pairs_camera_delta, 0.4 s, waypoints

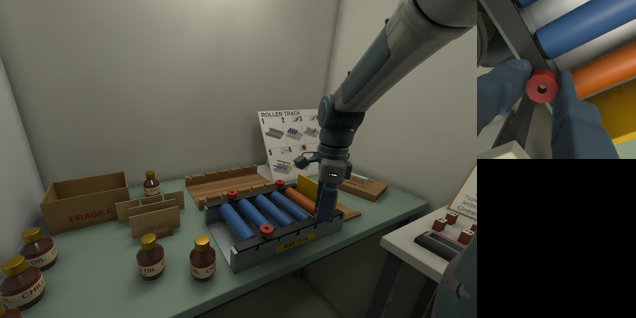R 214 131 546, -2 94 35, 28 -33 90, 27. Base. Camera 377, 3 -94 -34

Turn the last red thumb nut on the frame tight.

position x=+4 y=+1 z=-1 rotation rx=-0.5 ry=+19.8 rz=+7.5 grip=-9 | base forward=+0 left=+0 turn_left=+0.0
